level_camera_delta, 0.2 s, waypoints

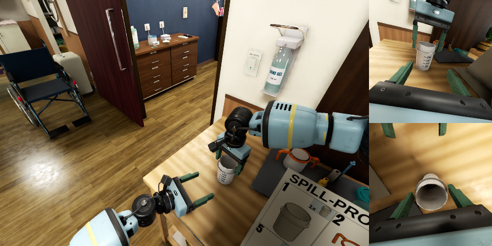R 165 527 401, 0 100 0, -62 0 78, 85. L 63 545 324, 88 11 46, 47 -1 -88, 84. Base. Camera 624, 0 63 78, 100 0 0

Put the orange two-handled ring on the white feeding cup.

R500492500500500500500 L500500500 B500500500
